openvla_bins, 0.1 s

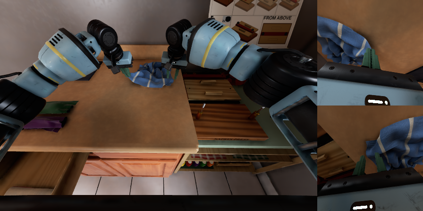R 69 -156 556, -1 46 89, -98 -16 8, 29. L -159 -161 544, 12 35 93, -99 1 13, 1. Base. Head 0 49. Camera 1259, 0 -66 -75

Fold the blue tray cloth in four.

127 132 129 124 130 132 67 128 128 128 128 128 128 0 128 128 128 128 128
